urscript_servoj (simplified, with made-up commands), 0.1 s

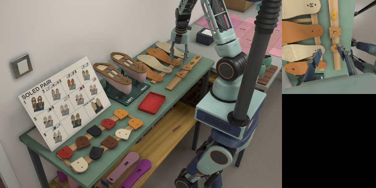R joints 10 30 -25 113 18 40 32, 417 -235 100, 1 -2 -100, -98 -21 0, 63. Torso joints 411. Base. Camera -279 1070 1006, 47 -63 -62, -80 -60 0
servoj([0.1700, 0.5262, -0.4446, 1.9663, 0.3169, 0.6968, 0.5536])
rq_move(139)
set_torso([0.411])
set_base([0.000, 0.000, 0.0000])

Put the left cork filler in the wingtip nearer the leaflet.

servoj([0.2718, 0.5908, -0.4452, 1.9581, 0.3894, 0.6746, 0.5477])
